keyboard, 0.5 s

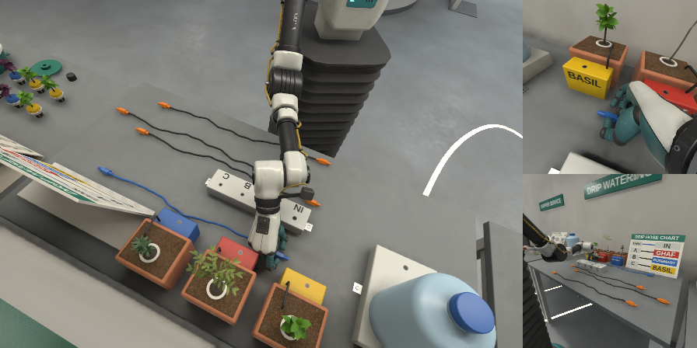R 109 670 186, 41 88 -23, -41 -4 -91, 12, tips 18 28 106, 18 66 107, 6 43 74, -10 40 66, -21 39 60. Base. Camera 681, 7 83 55, 100 -9 0

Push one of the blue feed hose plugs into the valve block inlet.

> a1 f3 x1 thumb 0 3 0 index 0 -2 1
